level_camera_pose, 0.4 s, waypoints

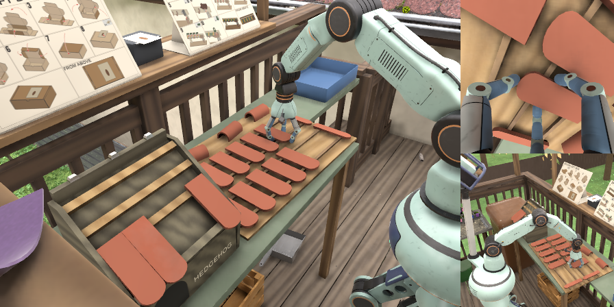R 165 700 1117, -1 100 0, -74 0 67, 65, tips 0 -41 146, 35 20 147, -35 20 146. Base. Camera 728, -3 57 82, 100 4 0
R541675529499600500426500567065t500500500i500500500m500500500 B500500500

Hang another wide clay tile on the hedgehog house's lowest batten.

R541668527499600500426499567048t500515496i479489493m520489494
